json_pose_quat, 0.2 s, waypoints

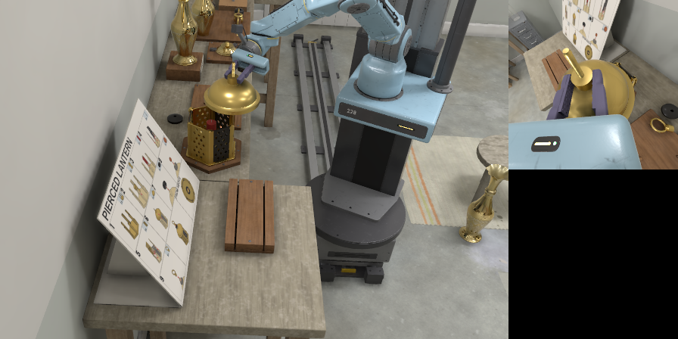R 516 -334 247, 96 -9 -27, -9 -100 2, 29. Base. Camera 1686 245 986, -71 -30 -63, -43 90 6
{"arm": {"position": [0.516, -0.334, 0.247], "rotation": [0.034, 0.797, -0.029, 0.602], "gripper": 0.029}, "base": [0.000, 0.000, 0.000]}

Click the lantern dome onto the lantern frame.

{"arm": {"position": [0.481, -0.361, 0.242], "rotation": [0.031, 0.796, -0.033, 0.604], "gripper": 0.021}}
